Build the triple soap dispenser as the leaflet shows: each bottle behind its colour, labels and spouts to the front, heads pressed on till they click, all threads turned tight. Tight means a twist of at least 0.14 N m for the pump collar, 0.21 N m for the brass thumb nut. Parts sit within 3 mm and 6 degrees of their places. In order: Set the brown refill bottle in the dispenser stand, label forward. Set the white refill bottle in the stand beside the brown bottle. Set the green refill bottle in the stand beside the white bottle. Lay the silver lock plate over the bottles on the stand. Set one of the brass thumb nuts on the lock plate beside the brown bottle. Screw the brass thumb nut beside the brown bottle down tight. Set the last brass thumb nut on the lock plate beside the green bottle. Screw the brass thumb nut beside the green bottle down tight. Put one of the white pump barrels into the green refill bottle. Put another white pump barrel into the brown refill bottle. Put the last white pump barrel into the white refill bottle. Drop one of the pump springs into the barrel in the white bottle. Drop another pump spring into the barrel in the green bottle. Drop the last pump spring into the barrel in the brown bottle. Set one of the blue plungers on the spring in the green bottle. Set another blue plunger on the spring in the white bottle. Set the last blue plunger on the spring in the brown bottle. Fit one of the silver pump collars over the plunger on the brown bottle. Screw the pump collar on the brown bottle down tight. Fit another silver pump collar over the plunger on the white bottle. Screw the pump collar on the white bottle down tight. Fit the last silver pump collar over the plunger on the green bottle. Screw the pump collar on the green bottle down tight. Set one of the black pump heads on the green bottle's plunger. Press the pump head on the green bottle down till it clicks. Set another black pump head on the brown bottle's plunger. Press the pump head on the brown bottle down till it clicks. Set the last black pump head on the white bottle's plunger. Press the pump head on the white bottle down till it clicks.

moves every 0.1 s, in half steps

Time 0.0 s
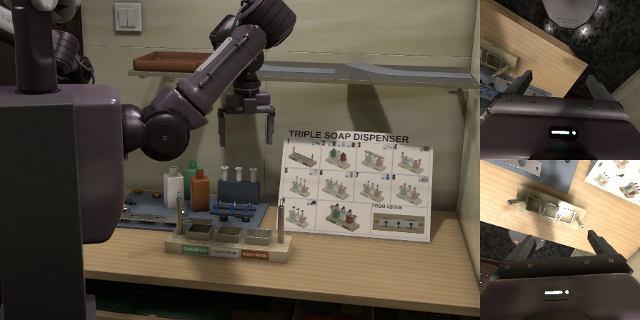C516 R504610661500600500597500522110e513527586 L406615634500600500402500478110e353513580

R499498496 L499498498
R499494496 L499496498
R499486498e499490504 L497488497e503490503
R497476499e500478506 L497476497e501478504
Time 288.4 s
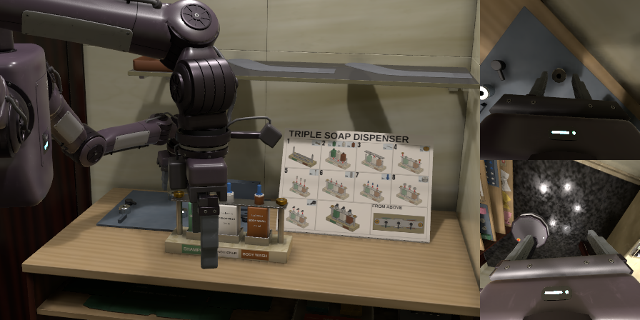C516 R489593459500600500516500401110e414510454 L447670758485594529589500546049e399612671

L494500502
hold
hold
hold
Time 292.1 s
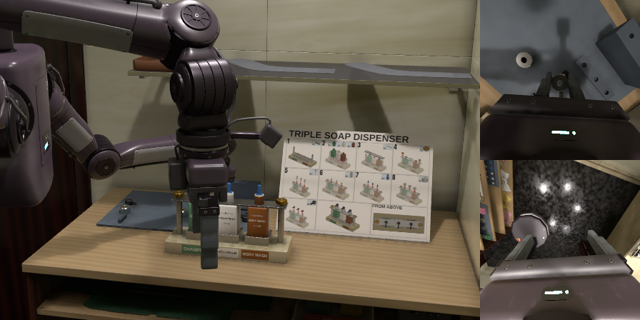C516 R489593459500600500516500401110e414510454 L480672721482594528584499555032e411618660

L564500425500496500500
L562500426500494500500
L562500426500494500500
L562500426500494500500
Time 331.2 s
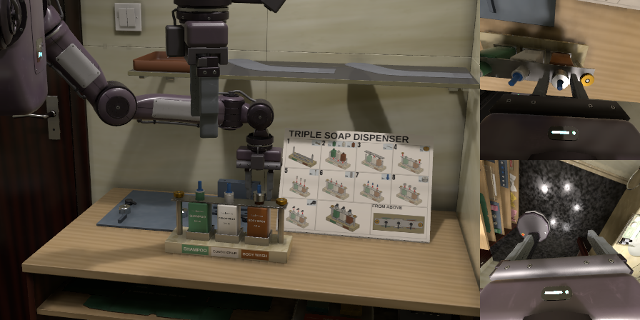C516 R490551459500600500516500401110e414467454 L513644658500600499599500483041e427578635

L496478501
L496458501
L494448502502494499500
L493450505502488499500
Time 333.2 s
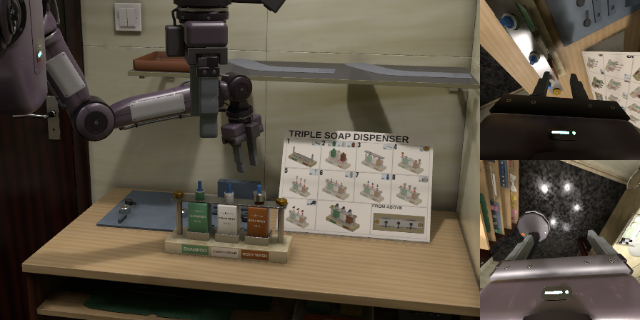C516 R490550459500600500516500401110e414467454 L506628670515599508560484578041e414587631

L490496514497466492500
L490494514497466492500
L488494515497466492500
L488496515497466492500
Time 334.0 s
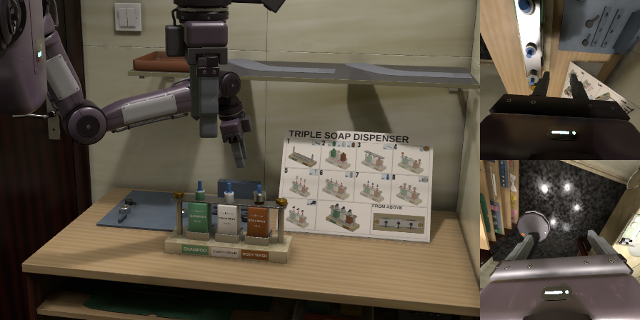C516 R490550459500600500516500401110e414467454 L502626676522597512510485598041e410589631

L488496515495466491500
L488496515495466491500
L490494514495466491500
L490494514494468489500
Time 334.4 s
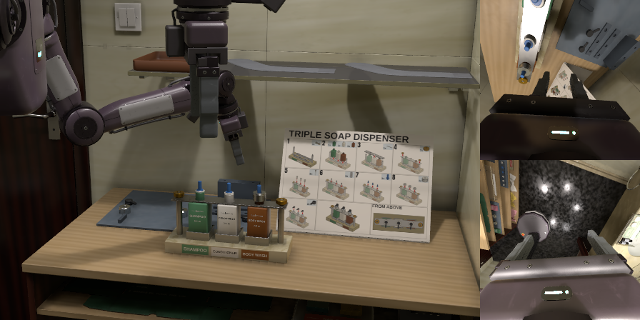C516 R490550459500600500516500401110e414467454 L500625679525596515483489598041e408589630

L488496515494468489500
L488496515495468491500e506498493
L491494516495468491500
L492494514495472491500
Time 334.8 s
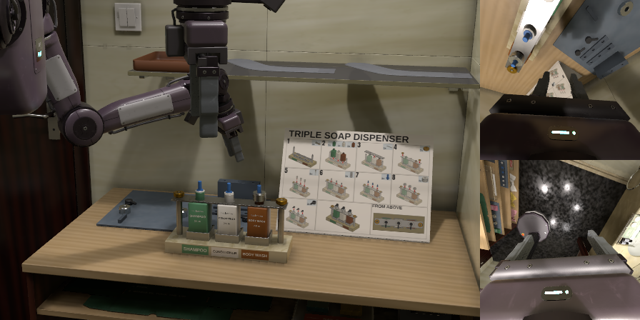C516 R490550459500600500516500401110e414467454 L498624682528594517459496591041e408590628

L493496509495478493500
L491500510496484495500
L483514517
L471530526
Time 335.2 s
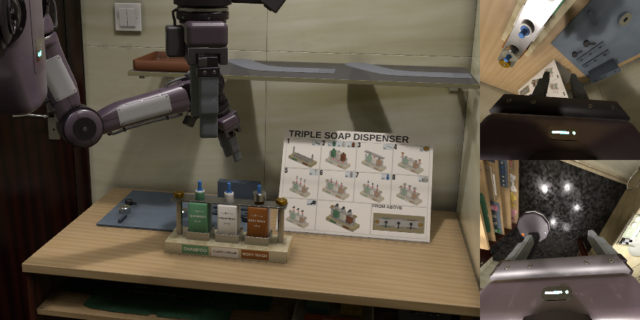C516 R490551459500600500516500401110e414467454 L496626685530594518450499587041e408590627

L459548539
L448562549499502498504
L443568555
L442570556500502500506
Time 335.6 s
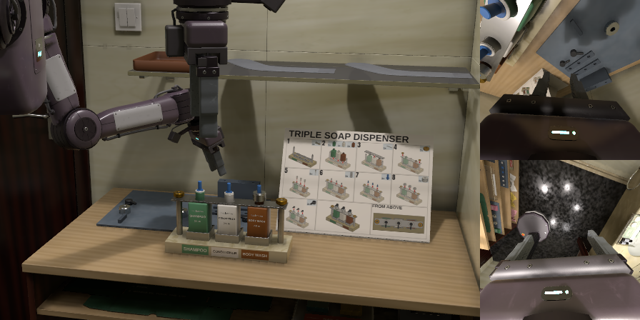C516 R489550459500600500516500401110e414467454 L485640696530594517451500587041e407591621

L440570556
L440570556500500500507
L440570556
L440568558502502499500
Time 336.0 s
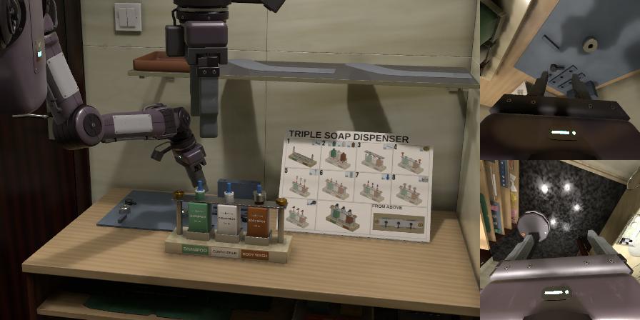C516 R490550459500600500516500401110e414467454 L471656708530594517452500588048e408590622

L443566555
L448562549
L457548539500500500500
L470532528
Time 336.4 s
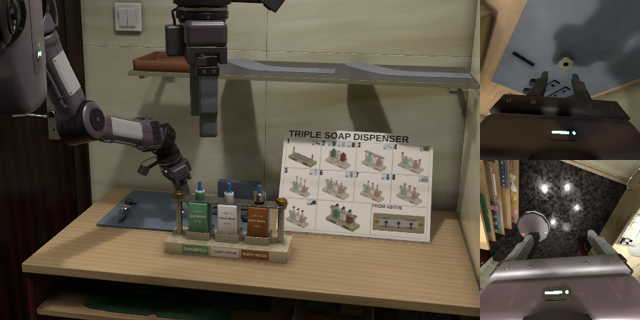C516 R489550459500600500516500401110e414467454 L461669718531594516453500588048e408589630

L484514514
hold
L497498499
hold
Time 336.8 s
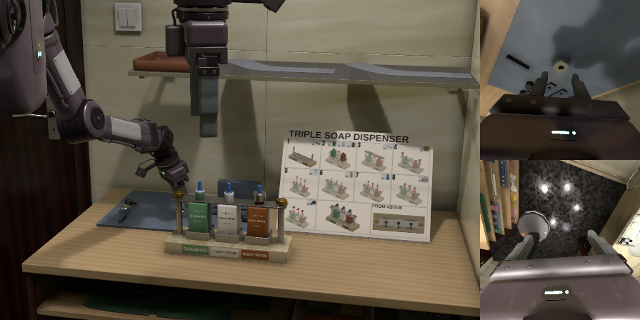C516 R490550459500600500516500401110e414467454 L460670719531594517453500588048e408589632

hold
hold
L496516501
L496532501500502500500
L499536503
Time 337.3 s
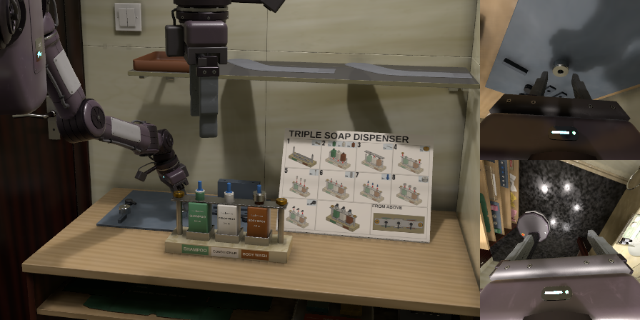C516 R489550459500600500516500401110e414467454 L460674719530594517453500588048e408589634

L499532503
L496518501
L497504499
hold
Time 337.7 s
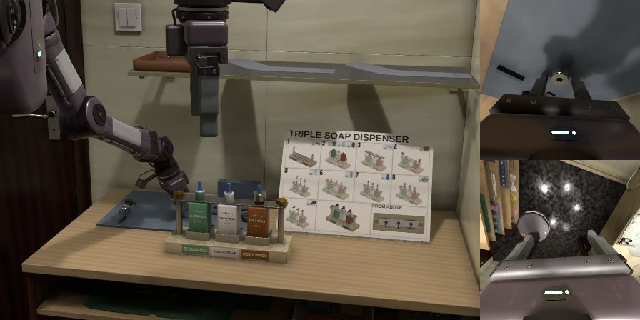C516 R490550459500600500516500401110e414467454 L460678720531594516454500589048e408588637

L497498499500500500480
hold
hold
hold
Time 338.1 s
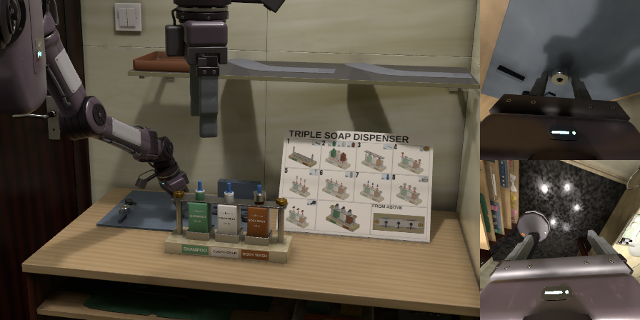C516 R490550459500600500516500401110e414467454 L460678720530594516454500589041e408588637

hold
hold
hold
hold
L502480495500498500500
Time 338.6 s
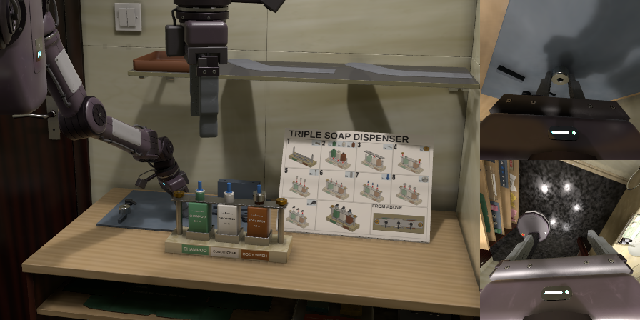C516 R490550459500600500516500401110e414467454 L460678720530594516453500588032e408588637

L510458488
L525446470500498500500
L540438451500496500500
L552438438500494500500e511504443
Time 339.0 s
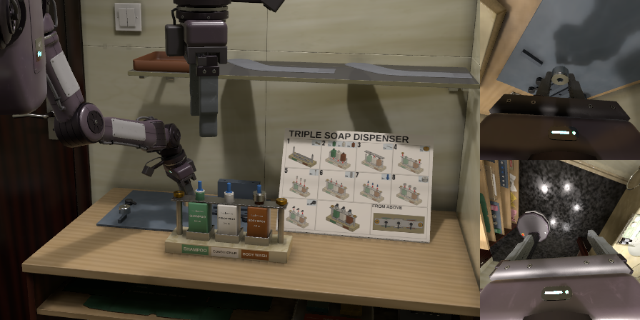C516 R489550459500600500516500401110e414467454 L467665712530594518451499587032e408590627

L558442432500494500500
L560444431500494500500
L558448432500494500500
L560448431500494500500
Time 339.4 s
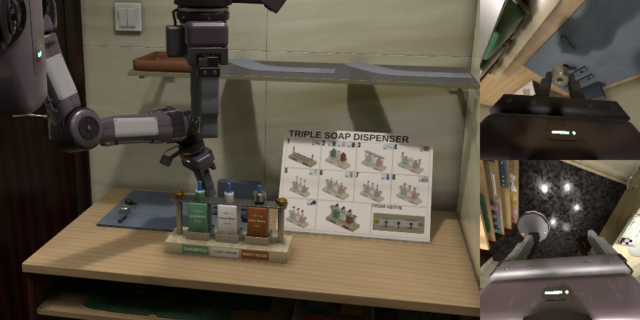C516 R490551459500600500516500401110e414467454 L481653696529594519447499585032e408590617

L562448430498494501500
L560450431498494501500
L560450431499494498500
L560450431499494498500
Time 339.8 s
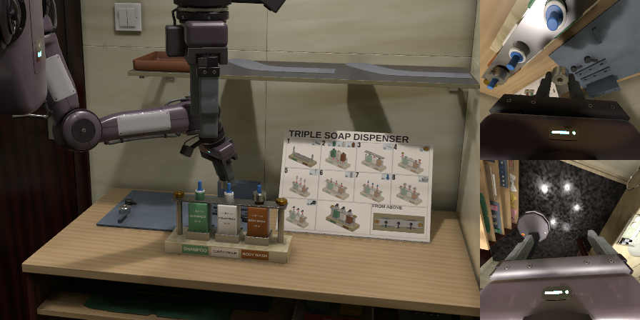C516 R490551459500600500516500401110e414467454 L495642680528594520442500582032e409590616

L562452430500494500500
L559454434500496500500
L552456438500496500500
L542464453500496500500
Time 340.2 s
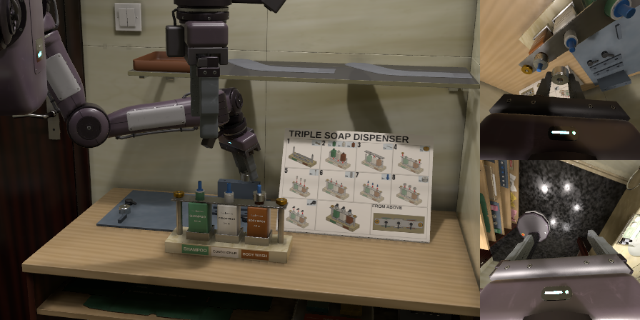C516 R490551459500600500516500401110e414467454 L508632665527594522439499579032e415588619

L528476466
L513486484
hold
hold
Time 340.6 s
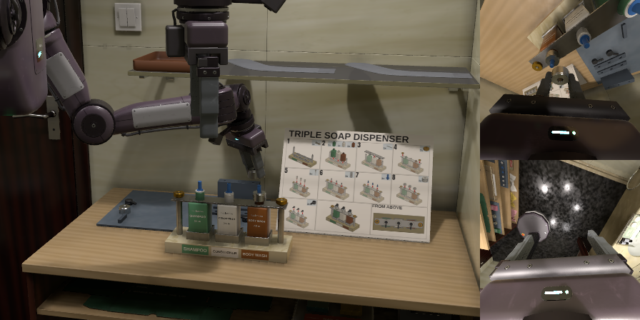C516 R490551459500600500516500401110e414467454 L511630662527594522439499579032e418586620

hold
B499501500
L498500501500498500500 B491504500
B479509500
